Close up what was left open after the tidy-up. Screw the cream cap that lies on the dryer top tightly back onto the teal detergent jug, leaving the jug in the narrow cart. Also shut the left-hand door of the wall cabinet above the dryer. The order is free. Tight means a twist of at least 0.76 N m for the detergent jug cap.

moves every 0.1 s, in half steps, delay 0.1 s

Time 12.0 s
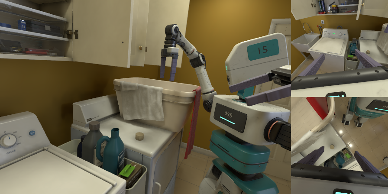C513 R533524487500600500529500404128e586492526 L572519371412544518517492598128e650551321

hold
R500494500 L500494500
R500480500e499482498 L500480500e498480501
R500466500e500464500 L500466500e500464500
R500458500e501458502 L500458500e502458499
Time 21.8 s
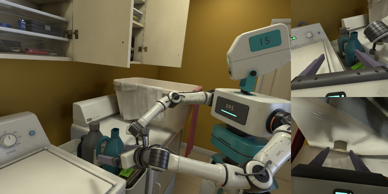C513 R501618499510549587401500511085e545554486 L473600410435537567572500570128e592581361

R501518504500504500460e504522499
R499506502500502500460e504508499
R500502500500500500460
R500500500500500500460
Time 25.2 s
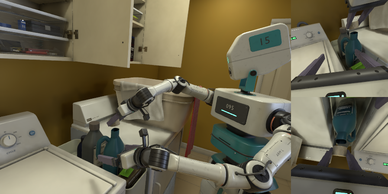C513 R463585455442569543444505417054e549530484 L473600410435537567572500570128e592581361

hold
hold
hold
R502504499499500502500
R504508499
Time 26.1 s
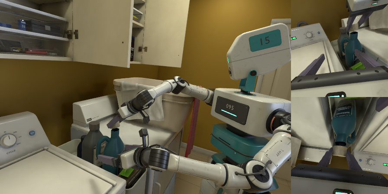C513 R463587455442569543444504417054e549531485 L473600410435537567572500570128e592581361

R502510499
R500510500
R502510499
R505506497
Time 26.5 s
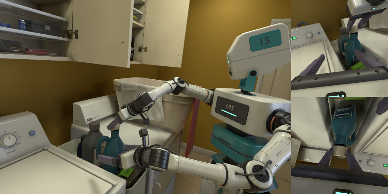C513 R463590455441569543444504417054e548532485 L473600410435537567572500570128e592581361

R507504496
R509502495
R508502498501500502500
R506504498503498505500
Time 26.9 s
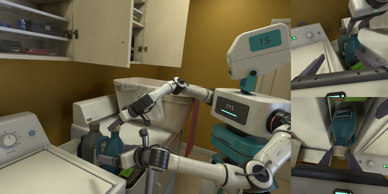C513 R464591455441569543444504417054e548532485 L473600410435537567572500570128e592581361

R501506498505500511500
R501508498506500515500e498510499
R502508499509500516500
R500506500509500516500
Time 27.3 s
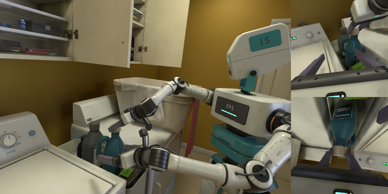C513 R465592454436562545444502417054e548532485 L473600410435537567572500570128e592581361

R502506499506500515500e497514497
R502508499506500513500
R498510501505500509500
R500510500504500507500
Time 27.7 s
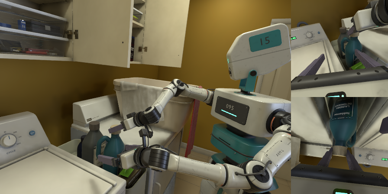C513 R465593454429552548444500417054e548535484 L473600410435537567572500570128e592581361

R502510499
R502510499
R500510500
R498508501501500502500
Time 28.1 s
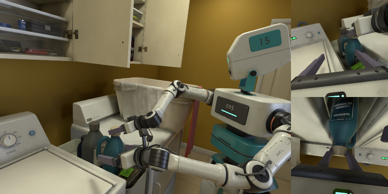C513 R465596454427549549444500417054e548536483 L473600410435537567572500570128e592581361

R498508501
hold
hold
R498502501500500500500
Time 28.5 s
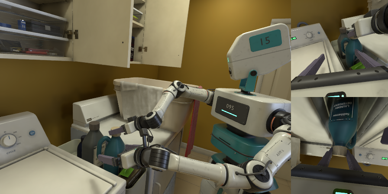C513 R465596454427548549444500417054e548537483 L473600410435537567572500570128e592581361

hold
hold
hold
R500500500
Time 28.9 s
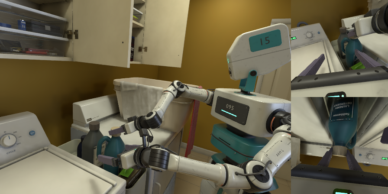C513 R466596454427548549444500417054e548537483 L473600410435537567572500570128e592581361

hold
hold
hold
R500500500500500500526
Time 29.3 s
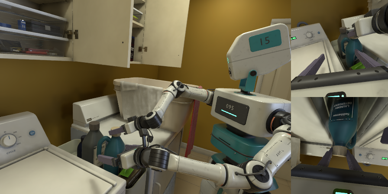C513 R466596454427548549444500417054e548536483 L473600410435537567572500570128e592581361

hold
hold
hold
hold
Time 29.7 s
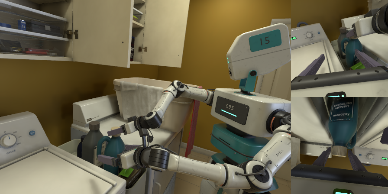C513 R466596454427549549444500417079e548536483 L473600410435537567572500570128e592581361

hold
R500496500
R503478497e497498511
R506458490498496499500e495486520
R507446473495488495500
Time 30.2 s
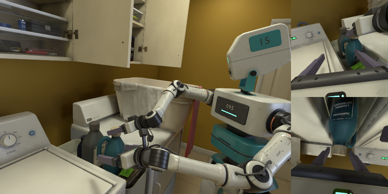C513 R466594454427548549444499417080e548536484 L473600410435537567572500570128e592581361

R506442453492480492500
R506452436493474488500
R504460429493470488500 L501502504
R505464426490468486500 L506504521499496498500
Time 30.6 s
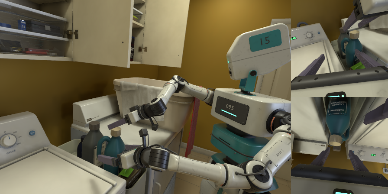C513 R467582445425555536456498410080e548529487 L473600410435537567572500570128e592581361

R506464428490470486500 L510508545498492499500
R506464428490470486500 L515512571498488499500
R505466424490470486500 L519518588499486496500
R501470425487470489500 L517520595499486496500
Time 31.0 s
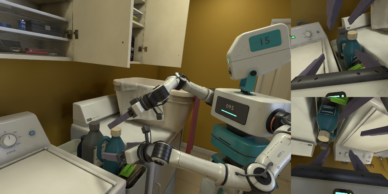C513 R468574428425565514478495403080e550525488 L475602420432539562568500574128e594584360

R497474426483470490500 L507522595499488498500
R490476432479474491500 L489524590499492498500
R484482434474478495500 L471530578499494498500
R479490437470480498500 L455532566
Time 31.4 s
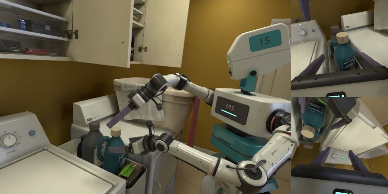C513 R468568412431572489499484401080e550526485 L476606440428541556561500579128e591585366

R476496442469482500500 L451532557
R471498452468488502500 L459526542
R468502457466492503500 L474518526500500500460
R467506461466494503500 L486508510500500500460
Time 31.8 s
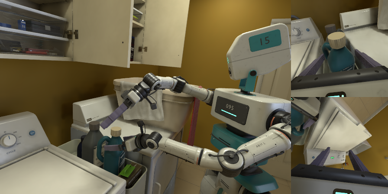C513 R463567399434567465511462408080e548531485 L467613453427541555560500580128e584583384

R467508463466494503500 L494502502500500500460
R466508466466496503500
R467506468466496503500 L502500499500500500460
R470506467468494504500 L503506497499500498490
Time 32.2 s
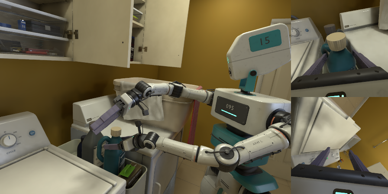C513 R455568391435554446515439422080e546539486 L465613455427541555560500580107e583582387

R471506470470496504500 L501512498499500498490
R478504479478498502500 L501522498499500498490
R484502488486498502500 L503530497499500498490
R490502494492500502500 L503532497
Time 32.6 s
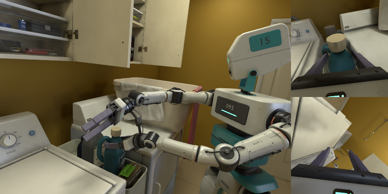C513 R450569385436539434518424437080e547547481 L465613455426539555560500580103e583583387

hold
hold
hold
hold
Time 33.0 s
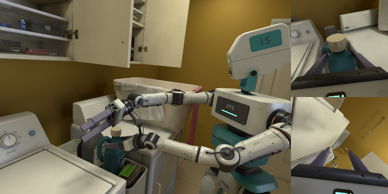C513 R449569385436536433519422440080e548549480 L465613455426538556560500580103e583583388

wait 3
R494504500
hold
R496506499
hold
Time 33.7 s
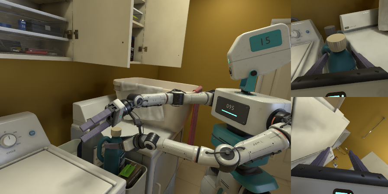C513 R448569385436537433519422440080e548549479 L465613455426538556560500580103e583583388

hold
hold
R498500499499500498500
R502496493493500496500
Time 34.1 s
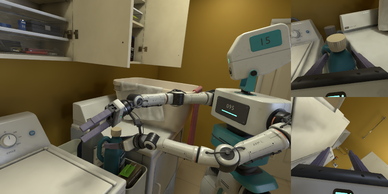C513 R448570384436537433519422440080e548549479 L465613455426538556560500580103e583583388

R506486482481500491500
R509476473467502484500
R516460460455504477500
R518446460444504469500
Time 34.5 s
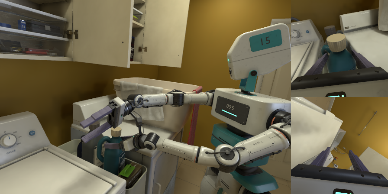C513 R451565380438529427510411455080e549550478 L465613455426538556560500580103e583583388

R518434460432504462500
R512422468422506455500
R505410480411506447500
R496404499404506441500
